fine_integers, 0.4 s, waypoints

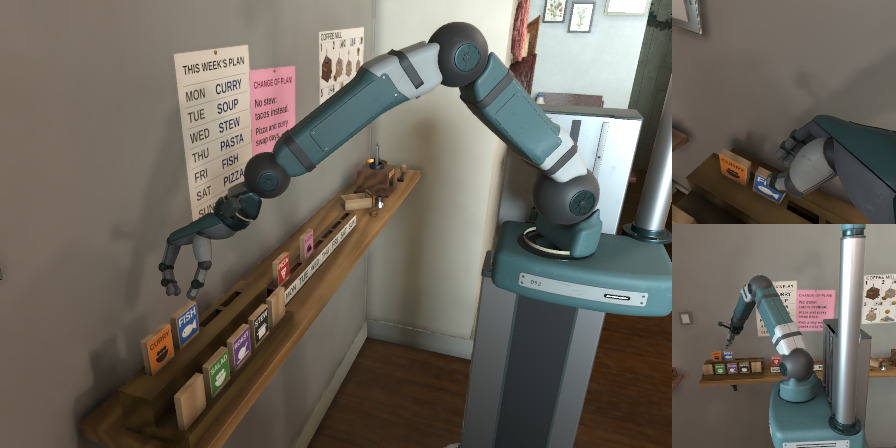R 445 -577 174, 44 1 -90, 1 -100 0, 21, tips 15 29 125, 22 65 125, 4 65 126. Base. Camera 1047 -74 607, -86 -33 -39, -36 93 0
44516,-57719,17443,-30545,-117,-7142,2101,1520,2871,12473,2151,6483,12515,437,6461,12557,0,0,0

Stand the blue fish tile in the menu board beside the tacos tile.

44649,-57781,14520,-30528,-143,-7155,2116,1521,2976,12423,2148,6557,12587,438,6415,12506,18,0,0
